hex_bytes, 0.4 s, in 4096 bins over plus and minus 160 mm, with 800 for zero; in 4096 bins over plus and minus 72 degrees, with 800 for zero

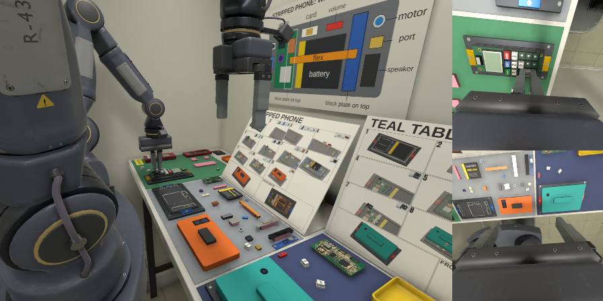R 23 53 413, 0 100 0, 50 0 -87, 110. L -254 307 816, 1 100 0, -87 0 -49, 9. Base. Camera 348, 1 28 96, 100 -3 0

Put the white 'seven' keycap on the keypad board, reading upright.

8008008008008008000007FE7F87FD800800800C92800800800
